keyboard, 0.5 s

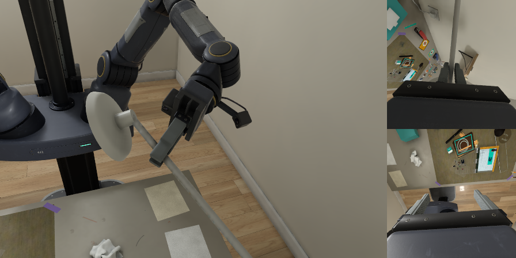R -470 340 445, 0 100 0, -94 0 -35, 110. L -30 320 347, -46 34 -82, 12 -89 -44, 14. Camera 786, 5 61 79, 100 -7 0

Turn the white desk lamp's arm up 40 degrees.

L> d28 r62 s26 i3 q6 j18 x1
